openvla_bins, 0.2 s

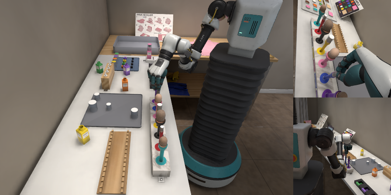R 57 -49 865, -4 84 55, -60 41 -68, 0, tips 15 37 124, 23 50 124, 6 54 125, -10 41 57, -21 40 52. Base. Camera 620, 3 -82 -57

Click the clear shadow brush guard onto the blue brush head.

128 129 128 128 128 128 0 128 128 128 128 128 128 128 128 128 128 129 127 128 128 128 128 128 128
